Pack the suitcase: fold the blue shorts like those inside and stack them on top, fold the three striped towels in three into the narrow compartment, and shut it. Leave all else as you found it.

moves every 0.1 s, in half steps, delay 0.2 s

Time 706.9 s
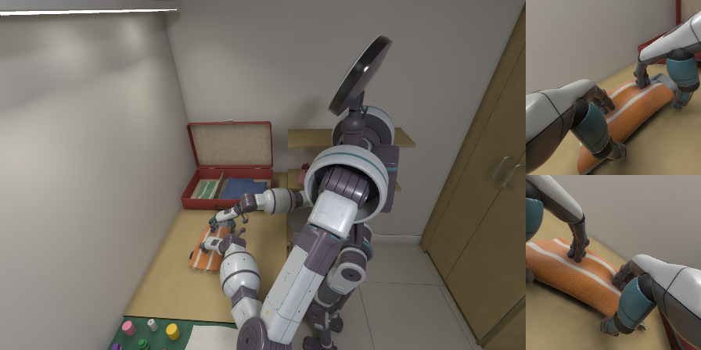C534 R431759487477597502403477506080t521508653i530609655m505608654e578729520 L428759451489596526592520465081t521492653i530391655m506391654e492691319

Rt501499500
Rm501500500
Rt501498501
R500508500500500498500t501503501i500499500m500498500 Lt500496500i500501500m500502501
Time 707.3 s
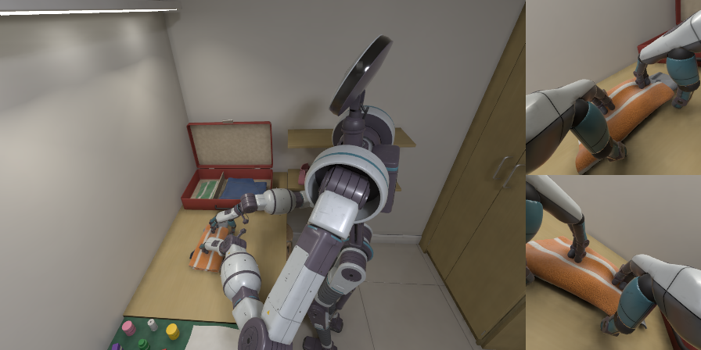C534 R432759487477597501403477506080t521509653i530609655m505609655e578729520 L428759451489596527592520466081t521492653i530391655m506391654e492691319

R498508502501500496500t500505500i500495500m500495500 L498502502498500498500t500493500i500505500m500505500
R496510501499500494500t500503500 L496504501497500495500m500505500
R494510501t500503500m500495500 L493504503t500495500m500505500
R492508500500500498500t500504500i500495500m500495500 L493504503499500496500t500496500i500505500m500505500
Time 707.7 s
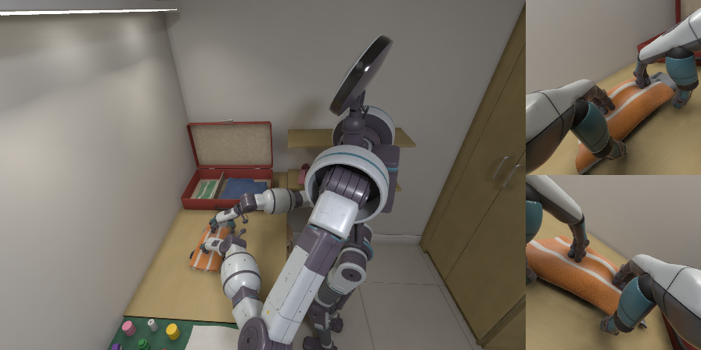C534 R432759487479598501402479506076t521511653i530608655m506606655e577728520 L428759451489596526592520465075t522488653i530393655m506392654e492691319

R494508501i500495500m500495500 L493504503i500505500m500505500
R494508501502500500500i500495500m500495500 L493504503500500498500t500497500i500505500m500505500
R494508501502500502500t500504500i500495500m500495500 L495504503500500500500t500497500i500505500m500505500
R492508500501500504500t500504500i500495500m500495500 L495504503502498502500t500497500i500505500m500505500
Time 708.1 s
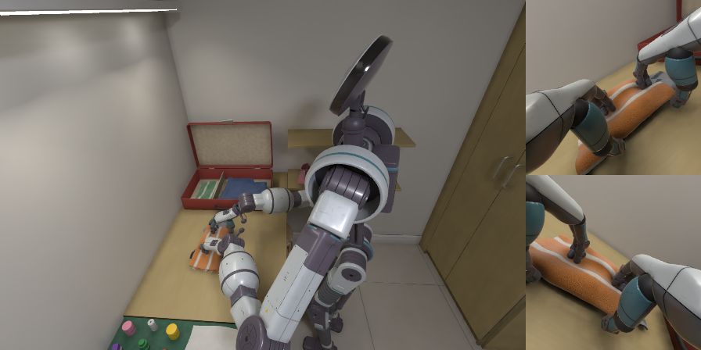C534 R431759487480598501402480506070t521513653i530604655m506602655e575728520 L427759452491596526592518465066t522484653i530398655m506396654e491691320

Ri500495500m500495500 L493504503t500497500i500505500
R494510501499500504500t501505500i500495500m500495500 L493504503500500500500t500497500i499505500m500504501
R491510502501500504500i500495500m500495500 L493504503502500502500t500497500i499505500m500504501
R491510502501500504500t501505500i500495500m500495500 L493504503502500502500t500497500i500505500m500504501
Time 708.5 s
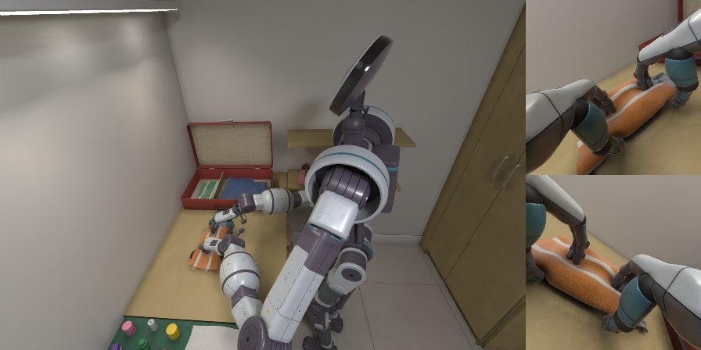C534 R430759487478598501403478506064t521514653i530600654m506597655e575728520 L426759452488596526592521466059t522481653i530402655m506400654e491692320

R492510500501500506500t500505500i500495500m500494500 L493504503502500502500t500497500i500506500m500505500
R494510501501500506500t500505500i500495500m500494500 L493504503502500502500t500497500i500506500m500505500
R494510501t500505500i500495500m500494500 L493504503t500496500i500506500m500505500
R491510502t500505500i500495500m500494499 L493504503i500506500m500505500
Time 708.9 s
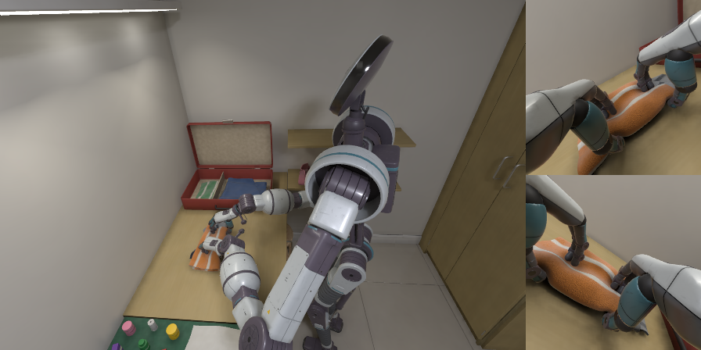C534 R428759487474597501404474506054t521518653i530595655m506590655e576729519 L425759453485595528591524466050t522477653i530408655m506406654e493693320

R491508502t500505500i500495500m500494499 L493504503t499496500i500507499m500505500
R492508500t500505500i500495500m500494499 L493504503498500498500t499496500i500507499m500505500
R492506500t500505500i500495500m500495500 L493502503t500496500i500507499m500504500
R494504501t500505500i500495500m500495500 L495502503t500495500i500505500m500504500
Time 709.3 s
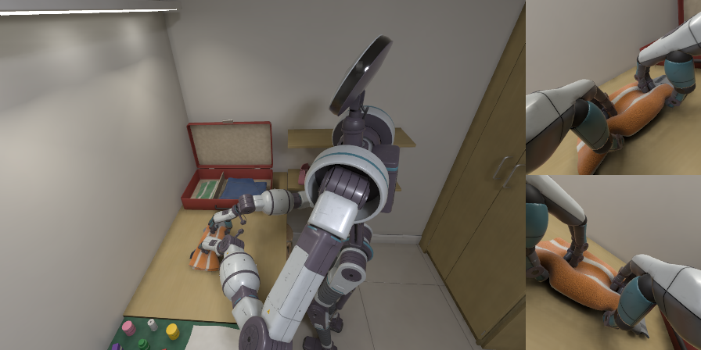C534 R427759487473596501404473506044t521523653i530590655m506584654e575728519 L423759453485595528591524466041t521474653i530414655m506411654e492693321

R496504501500500498500t500505500i500495500m500495500 L496502501499500496500t500495500i500505500m500504500
R496504501499500494500t500505500i500495500m500495500 L496502501497500493500t500495500i500505500m500504501
Rt500505500i500495500m500494500 Lt500495500i500506500
Rt500506500i500494500m500494500 Lt499494500i500506500m500505500
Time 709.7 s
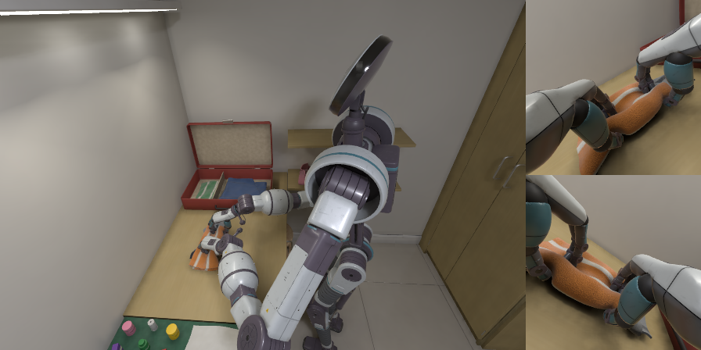C534 R426759487474597501403474506036t521527653i529585655m506580655e574728519 L423758453487595527592522466033t522470654i530418655m506414654e490693322

Rt500506500i500494500m500493499 Lt499494500i500507500m500506500
Rt500506500i500493500m500497499 Lt499494499i500508499
Rt500507500i500498499 Lt499493499i499504499m500501499
Rt500507498i500493498m500496498 Lt499492499
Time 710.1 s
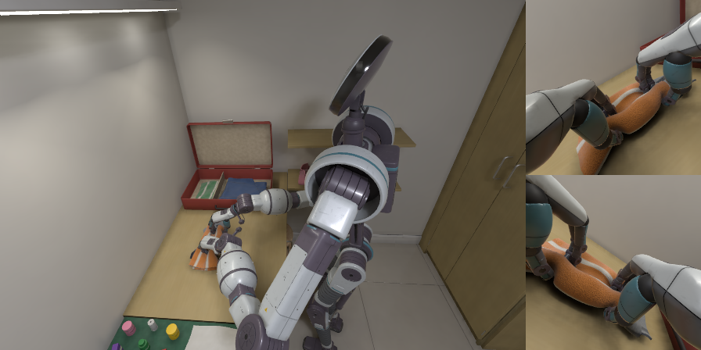C534 R426758487475597501403475506029t522530654i529583656m506577655e574728519 L422758454487596526592522466026t522466654i530422656m506417655e490692322

Rt501517496i500486496m500491497 Lt500493498i499508497m500504498
Rt501525492i500480494m500488496 Lt501484495i500515495m500508498
Rt501526492i500480494m501489496 Lt502475491i500521493m500512497
Rm501491496 Lt502474491i499521493
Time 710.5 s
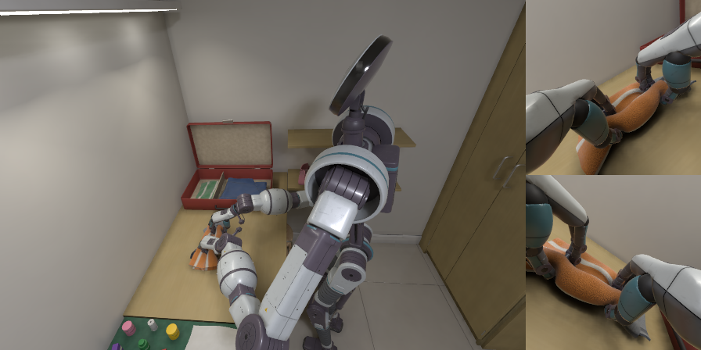C534 R425759487475597501403475506017t523538652i530578654m505573654e573728519 L422758454487596526592521466021t522462653i530423655m506418654e490692322

Li499520493
Ri499483494m500490496
Rt501522492
Rt501523492i499482494
Ri500482494 Li499520493
Lm500508498
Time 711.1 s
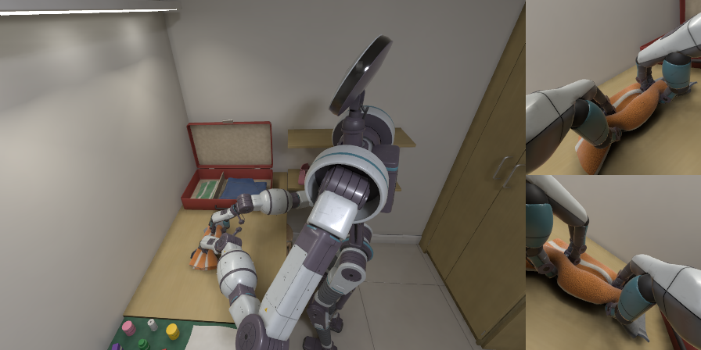C534 R425759487475597501403475506015t523540652i529576654m505573654e573728519 L422758454487596527592522466016t522460652i529425655m506421654e490692322

R502502502m501490496 L502502498
R502496502 L502494498t502475491m500508497
R502484500 L500484498m500508497
R500472500m501490496 L500472498
R500462502 L498462500e483478492
R498458502i500483494 L498458502i500520492
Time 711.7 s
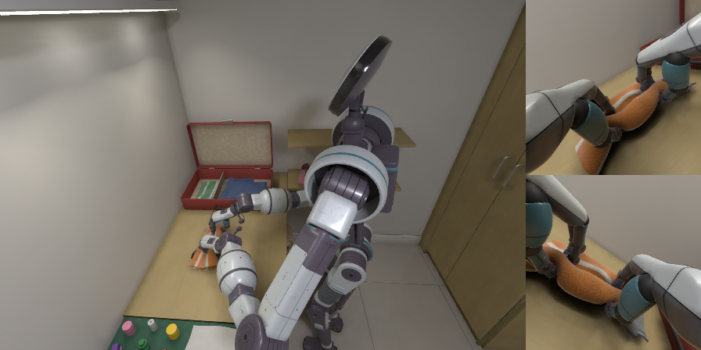C534 R426756487475597501403475506014t523539652i530575654m506572654e573728520 L423756453488596526592521466015t522460652i529426655m506423654e489691321

R496458501t501524492m500490496 L498458500
R494456501 L496458499500502498500
R492458500i499483494e478488516 L490460500i500520493
R492466500m501490496e478484526 L492466500
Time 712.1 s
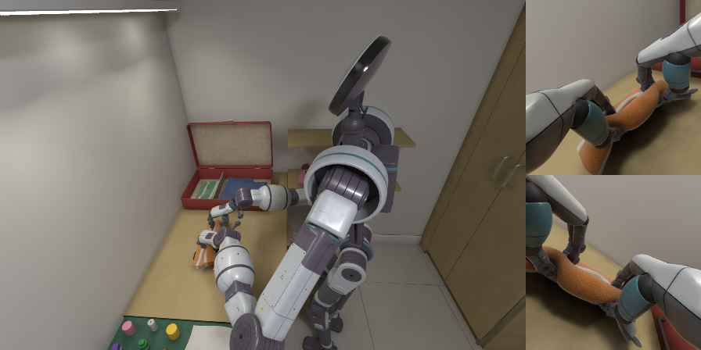C534 R425746488475597501403475506014t523539652i531575654m506572654e570727521 L422746454488596526592521466015t522460652i529426655m506424654e486686319

R492472500i499482494e480484524 L492472500
R494480501e483486521 L492478500m501507497
R496488499500500500500t501525492e488488518 L496488501i500521492
R498498500m500489496 L500498500t502474491
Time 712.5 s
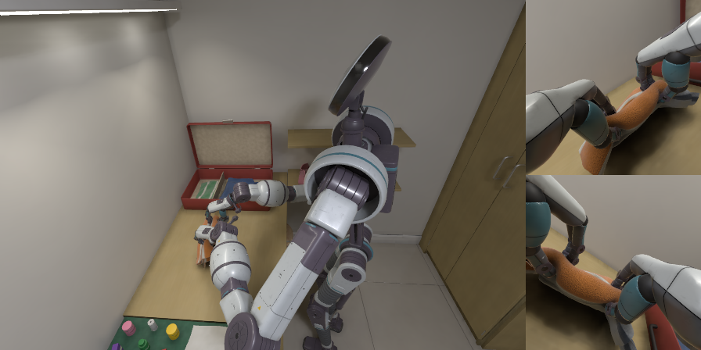C534 R423739488476597501403476506014t523539652i530575654m506571654e565723526 L420739454488596527592521466015t522460653i530426655m506424653e484683319

hold
Rt501526491i499482493
hold
hold
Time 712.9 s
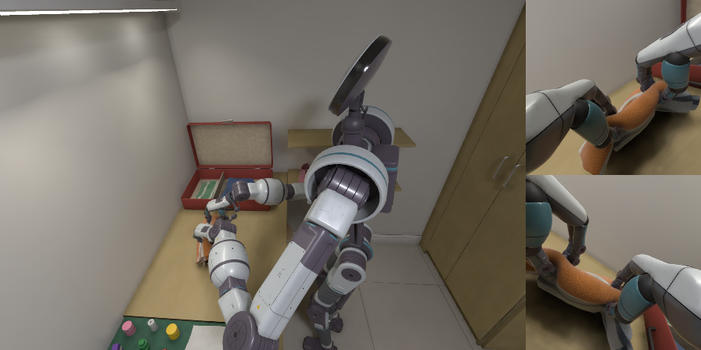C534 R423738488476597502403476506014t523538653i530574655m505570655e564722527 L420738454489596527592521466014t523460653i531427655m507424653e483683319

hold
L500500498
L500498498
hold
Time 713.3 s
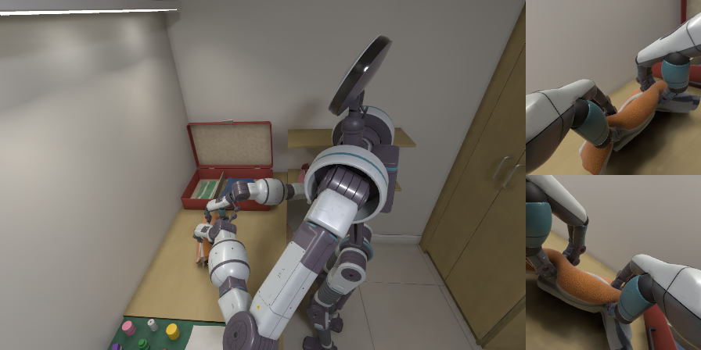C534 R422738488476597502403476506014t523538653i530574655m505570655e564722527 L420738454489596527592521466014t523460653i531427655m507424653e483683319

hold
hold
R497488503 L497488505500502502500
R492472508500502502500 L490474508
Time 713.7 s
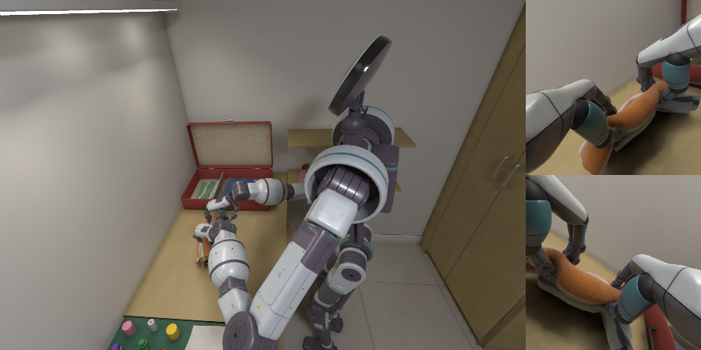C534 R423738488476597501403476506014t523538653i530574655m505570655e565722527 L420737454489596527592521466014t523460653i531427655m507424653e483683319

R484458515501506504500 L485458513501504504500
R482452518501506504500 L482450518503506507500
R478442524501506504500 L478444524505508507500e477484509
R477440530501508506500 L475442531505508507500e474484515
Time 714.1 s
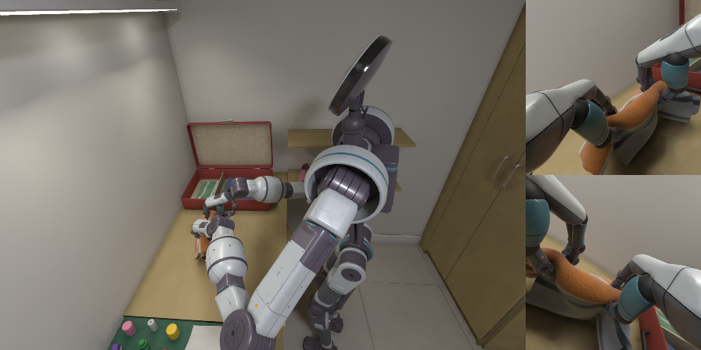C534 R420730491473596503404473509014t523539653i530574655m505570655e561721527 L416729457486595528590524464014t524460653i531426655m507424653e481682320

R471448539501510506500 L471450539504510509500e474494523
R469460548503510507500 L467458546504510511500e477502532
R467474554502510509500m501489495 L465472554506510510500e477510538
R466476560504512509500i499482493 L464474560508510508500
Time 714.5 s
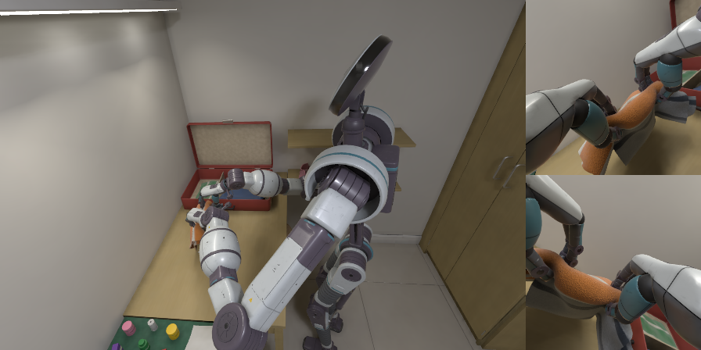C534 R414719498470595505406470514013t522539653i530574655m505571655e557719528 L411719464482593531586530459014t524460653i531426655m507424653e476680323

R470488563504512509500 L470486561507510506500
R469484565504510509500 L469486565506510508500
R473488568505510507500 L471488567506510508500
R475490566504508509500e495488521 L473492568507510506500
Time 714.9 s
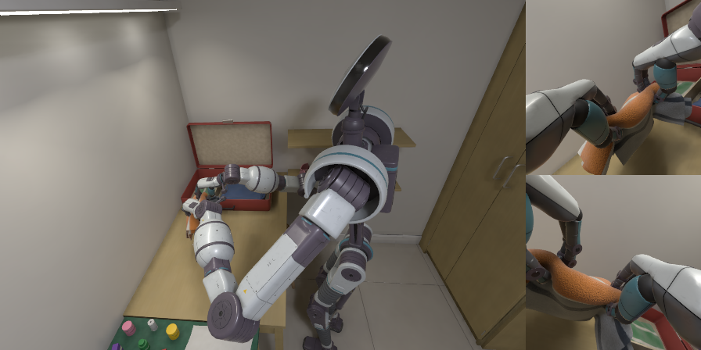C534 R407715511465593510409464521013t521539652i530574655m505571655e553716530 L403714477480591537581536455014t525460653i531426655m506424653e471682333

R475494566502508509500 L473494566505508505500
R475492568503508507500 L475494568505508505500
R476494569505508507500 L476496569507508506500e481508557
R478498569505508507500 L479498567507508506500e483506556
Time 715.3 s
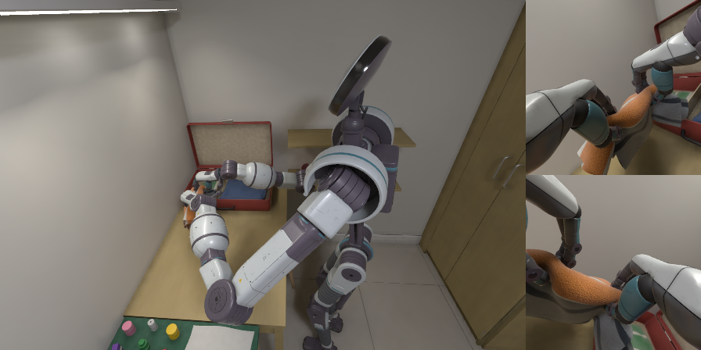C534 R401713526461591514413459526013t520539652i530574655m505571656e551713535 L397712492479589541577541451014t525459653i531426655m506424653e466685345

R482498564503508507500 L480500561505506505500e486508554
R484496554503506507500 L484500554503506505500e490506547
R489502539501504504500 L489502541503504505500e492506535
R492500527501502504500 L492500527503502503500
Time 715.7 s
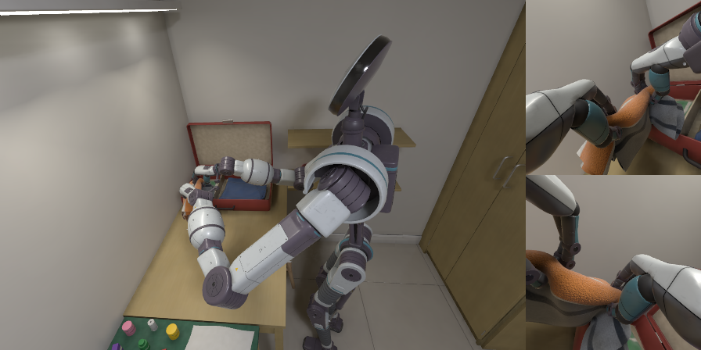C534 R395712542458589519416454530013t520540652i530574655m505572656e550710538 L392711508479586546572545448014t526459653i531426656m506424653e461687361

R497500514502502502500 L497500512502502502500
hold
hold
hold
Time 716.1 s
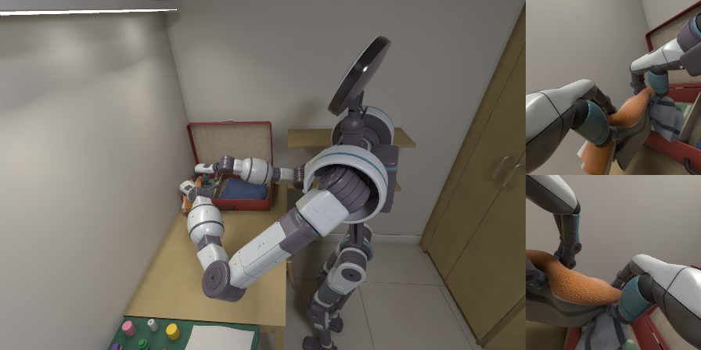C534 R394712545457588520417453530013t520540652i530574655m505572656e549710539 L391711512478586547571547447014t526459653i531426656m506424653e460687364

L500502500
hold
R498500502
L500500500
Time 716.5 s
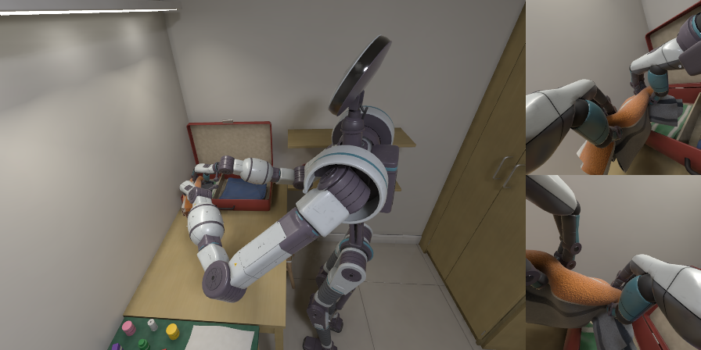C534 R394712545457588520417453530013t520540652i530574655m505572656e549710539 L391711512478586547571547448014t526459653i531426656m506424653e460687364

hold
hold
L500500500
hold
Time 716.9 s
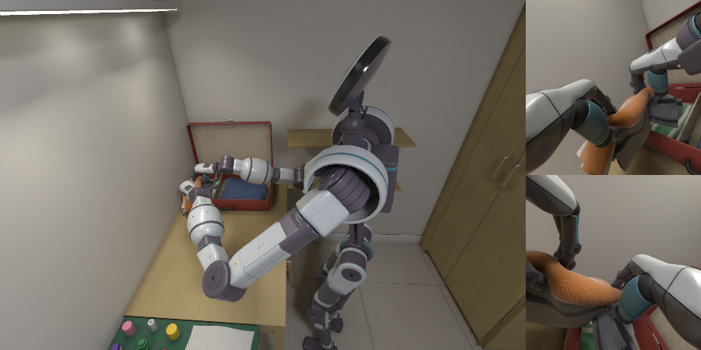C534 R394712545457588520417453530013t520540652i530574655m505572656e549710539 L391711512478586547571547448014t526459653i531426656m506424653e460687364

hold
R500498500e500504492
Re497516469
Re494526445
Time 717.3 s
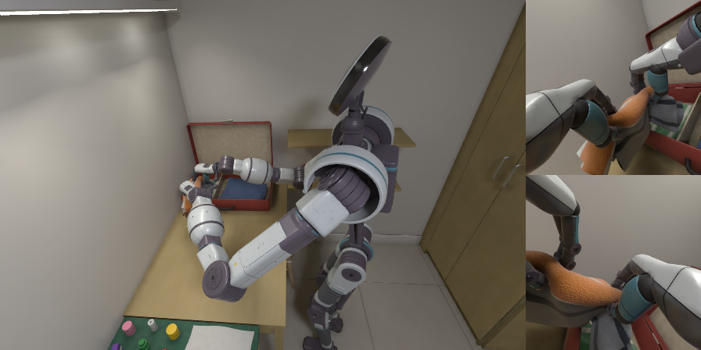C534 R394712546457588520417453530013t520540652i530574655m505572656e549710539 L391711512478586547571547448014t526459653i531426656m506424653e460687364

Re492528435
Re490524434
Re489522432 L500498500
Re488520434
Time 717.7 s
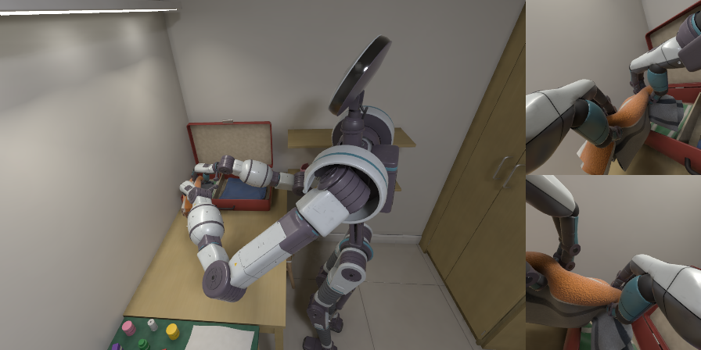C534 R394712546457588519417453530013t520540652i530574655m505572656e548714530 L391711512478586547571547448014t526459653i531426656m506424653e460687364

R500502500
R500500500e498504481
hold
hold
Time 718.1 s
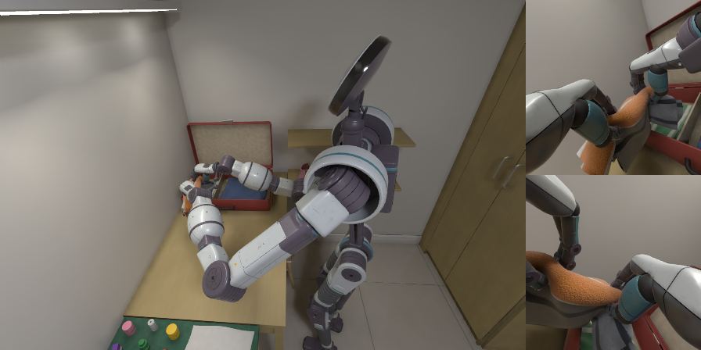C534 R394712546457588520417453530013t520540652i530574655m505572656e546718517 L390711512478585547571547448014t526459653i531426656m506424653e460687364

hold
hold
hold
hold
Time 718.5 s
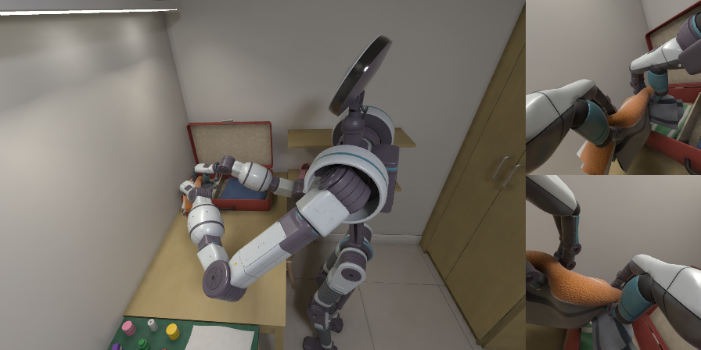C534 R394712546457588520417453530013t520540652i530574655m505572656e546718517 L391711512478586547571547448014t526459653i531426656m506424653e460687364

hold
hold
hold
hold
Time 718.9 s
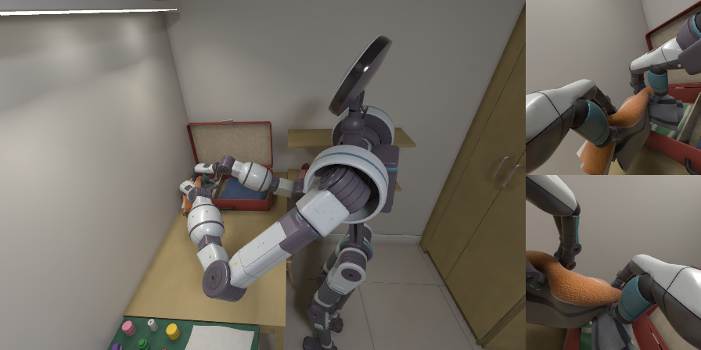C534 R394712546457588520417453530013t520540652i530574655m505572656e546718517 L391711512478586547571547448014t526459653i531426656m506424653e460687364

hold
hold
hold
R500488502e499496512 L500488500
R499474504e496488528 L499474504
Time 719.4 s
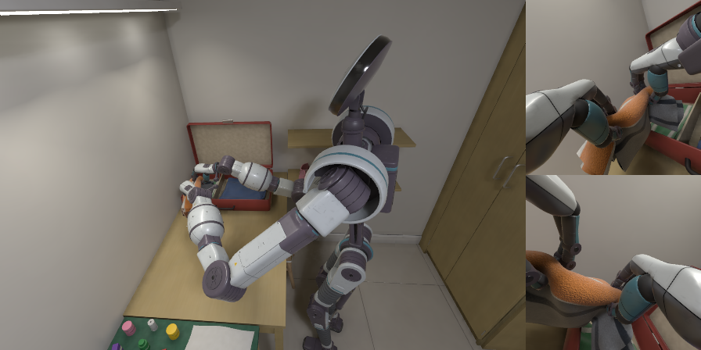C534 R394712546457588520417453530013t520540652i530574655m505572656e546718517 L391711512478586547571547448014t526459653i531426656m506424653e460687364

R495462511e495478548 L495462511
R493462521502496500500e497470569 L494462519502500500500
R490472537506488501500e503462589 L490472535502498498500
R488482553508482502500e507460588 L485480548504498499500
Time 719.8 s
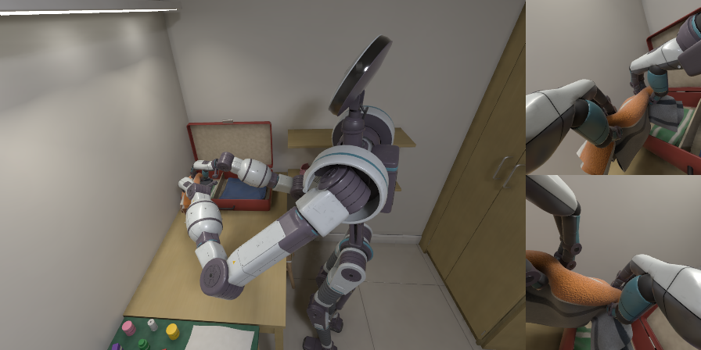C534 R393705548457588520417452529013t520540652i530574655m505572656e545713527 L390704514478585548571548448014t526459653i531426656m506424653e458684366

R487488557508484502500e505464569 L486486552504498501500
R489494549506486501500e503472550 L488494544504498501500
R492498535504490501500e502480535 L491498531
R495496521503494503500i499481493 L494498519502498502500
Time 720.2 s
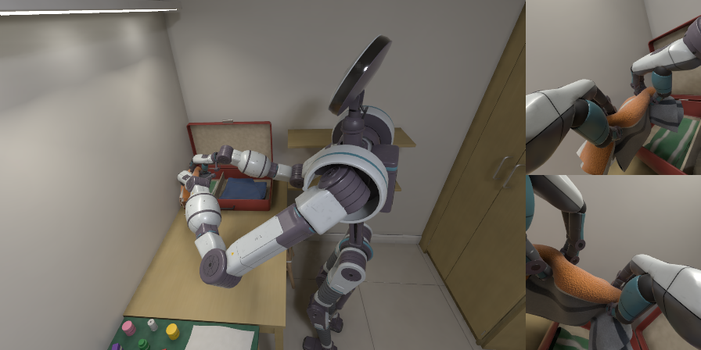C534 R390702559455587521414451517013t521540652i530575655m505572656e546706542 L387702525478584549572548450014t526459653i531426656m506424653e456685377

R497498512 L496496509
hold
hold
hold
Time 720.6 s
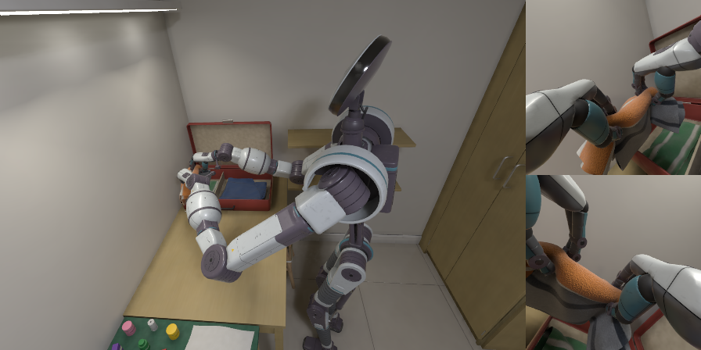C534 R389702562453586521414450514013t521540652i529575655m505572656e546704545 L386701527477584549573548451014t526459653i531426656m506424653e456685380

hold
hold
hold
L502498498
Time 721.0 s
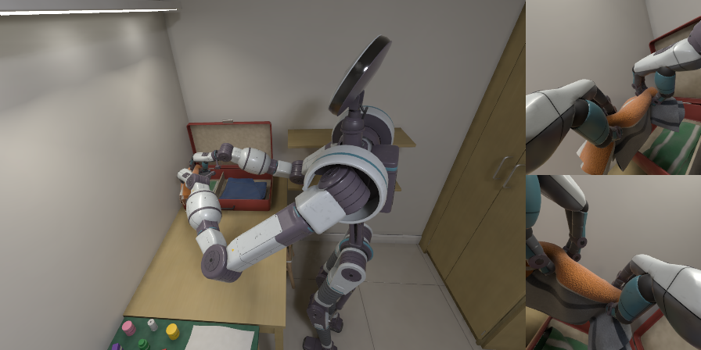C534 R389702562453586521414450514013t521540652i529575655m505572656e546704545 L386701527477584549573549451014t526459653i531426656m506424653e456685380

hold
L500500498
hold
hold
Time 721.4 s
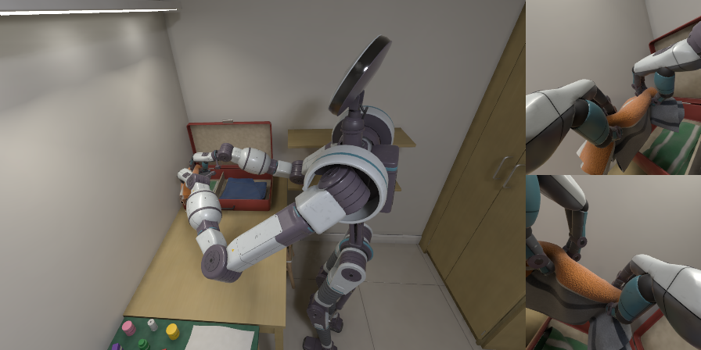C534 R389702562453586521414450514013t521540652i529575655m505572656e546704545 L386701527477584549573549451014t526459653i531425656m506424653e457685380

hold
hold
Re496504489
Re489514467
R500500498500500500500e484522451
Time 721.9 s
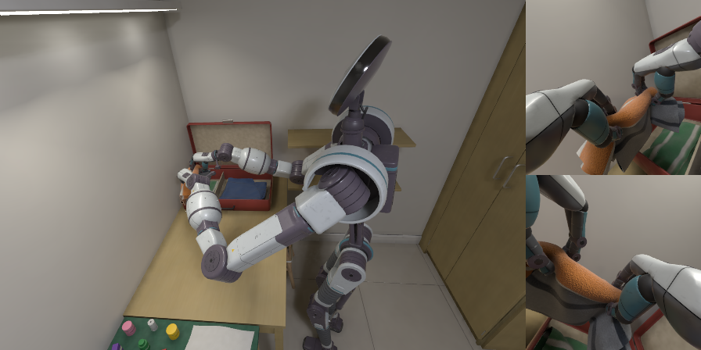C534 R389702562453586521414450514013t521540652i529575655m505572656e546704545 L386701527477584549573549451014t526459653i531425656m506424653e457686380

Re480528434
Re479524436
Re481516447
hold
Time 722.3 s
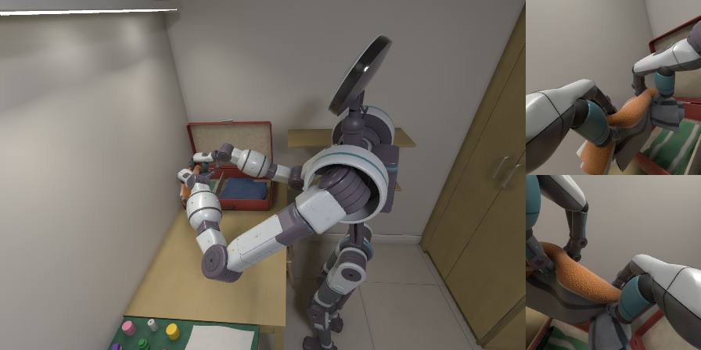C534 R390702562453586520414451514013t521540652i529575655m505572656e544708536 L386702527477584549573548451014t526459653i531425656m506424653e457686380

hold
R500498502
hold
hold
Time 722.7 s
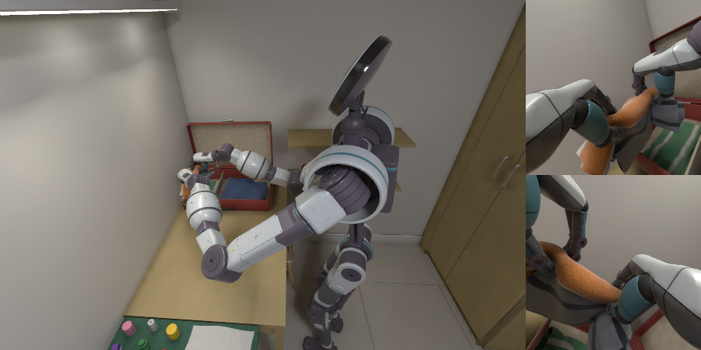C534 R389702562453586520414450514013t521540652i529575655m505572656e541710529 L386701527477584549573549451014t526459653i531425656m506424653e457685380

hold
hold
hold
hold
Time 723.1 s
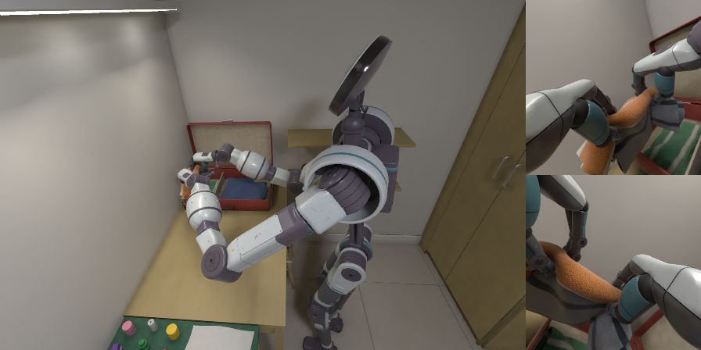C534 R389702561453586521414450514013t521540652i529575655m505572656e541710529 L386701527477584549573549451014t526459653i531425656m506424653e457685380

hold
hold
hold
hold
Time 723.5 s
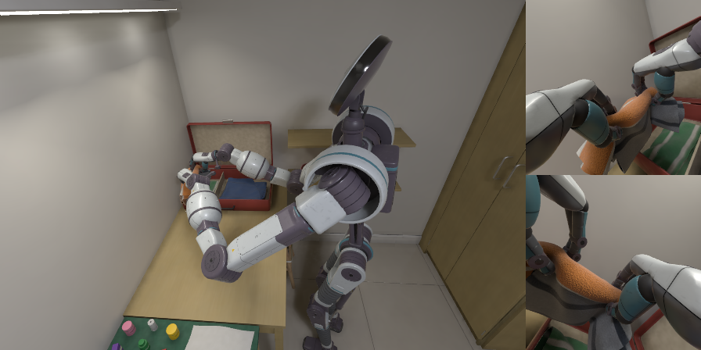C534 R389702562453586521414450514013t521540652i529575655m505572656e541710529 L386701527477584549573549451014t526459653i531425656m506424653e457685380

hold
hold
R499502512502498500500e505492526 L499502512
R496504528502496500500e509480551 L496504526502500500500
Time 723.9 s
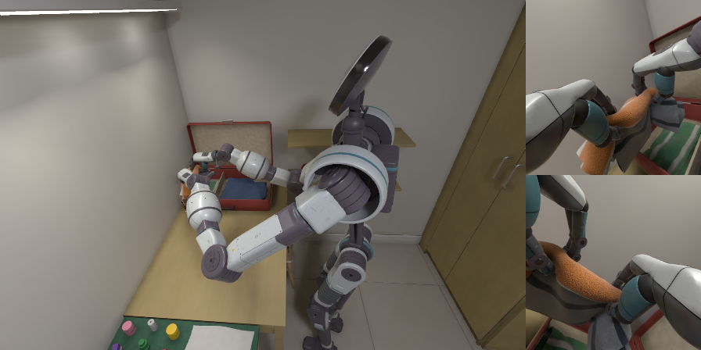C534 R389702562453586521414450514013t521540652i529575655m505572656e541710529 L386701527477584549573549451014t526459653i531425656m506424653e457685380

R494508544502494498500e508474557 L495508542
R494512556502492498500 L493510552502498500500
R492514562504490501500 L493512560
R492514564504490501500 L490512561502498500500
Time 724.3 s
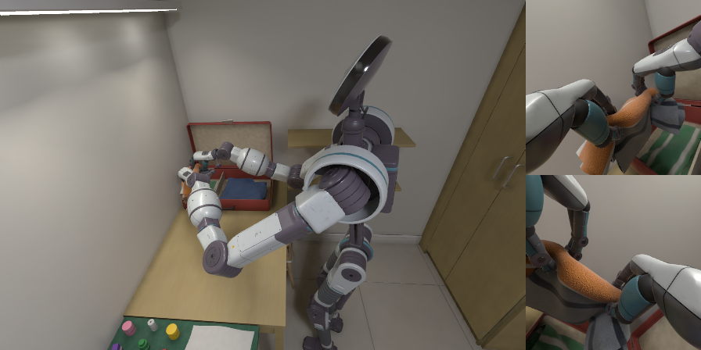C534 R388703568454586521413451510013t521540652i529575655m505571656e542707537 L385702534477584550573549452014t526459653i531426656m506424653e457686385

R493510560504492501500 L491508557502498500500
R494508552502494500500 L493508550502498500500
R496506538502494500500 L496508536
R498504526 L497504524
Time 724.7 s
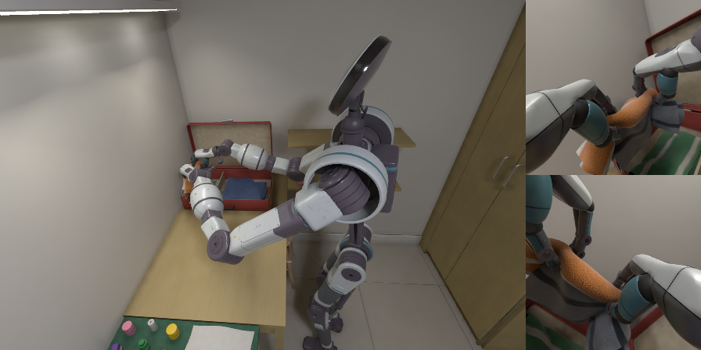C534 R387706581453586520413451503013t522540652i529575655m505571656e543700547 L383705547477583550574548453014t526459653i531425656m506424653e458687399

R499502514 L497500512
hold
hold
hold
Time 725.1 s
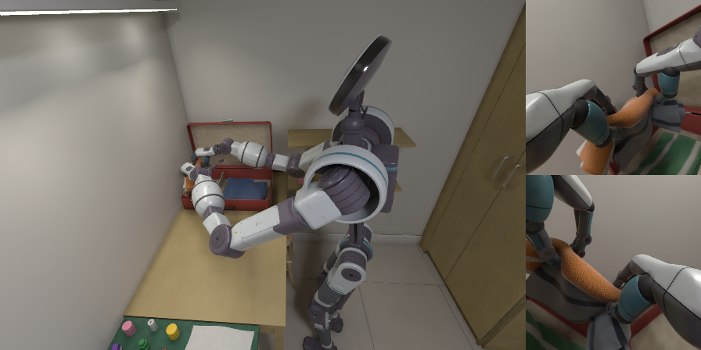C534 R386707586452586520413451501013t522540652i529575655m505571656e542696551 L382706552477583550574549454014t526459653i531425656m506424653e459687406

R500500500500498500500
hold
hold
hold
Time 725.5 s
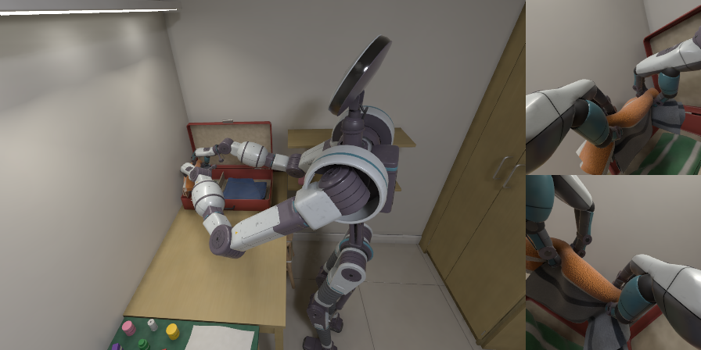C534 R386707586452586519413451501013t522540652i529575655m505571656e542696551 L382706551477583551574549454014t526459653i531425656m506424653e459687406

hold
hold
hold
hold
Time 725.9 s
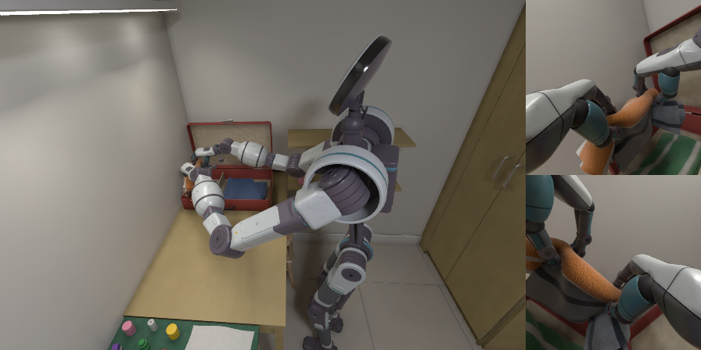C534 R386707586452586519413451501013t522540652i529575655m505571656e542696552 L382706551477583551574549454014t526459653i531425656m506424653e459687406

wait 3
Re491512477
R500498498e481522455
Re477524448
Re475520447
Re473516445
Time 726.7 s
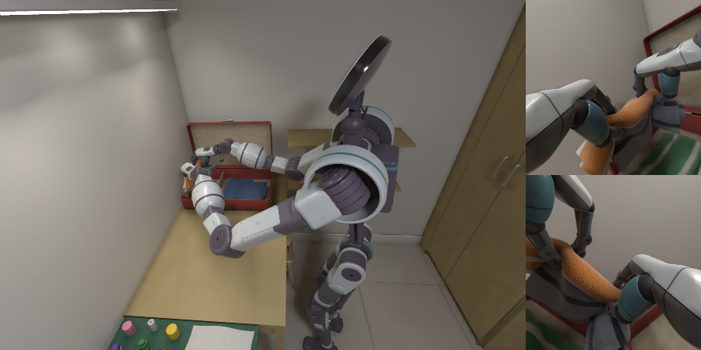C534 R386707586452586519413451500013t522540652i529575655m505571656e541699547 L382706551477583550574549454014t526459653i531425656m506424653e459687406

R500502500e472512442
Re471510444
L502502500500498500500
hold
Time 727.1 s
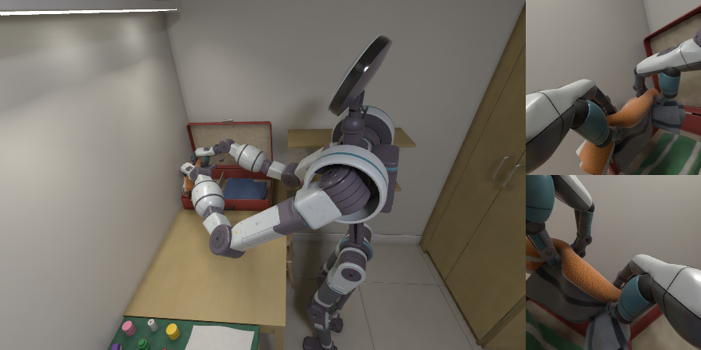C534 R386707586452586519413451500013t522540652i529575655m505571656e533702532 L382706551477583551574549454014t526459653i531425656m506424653e459687406

hold
L500496500
hold
hold
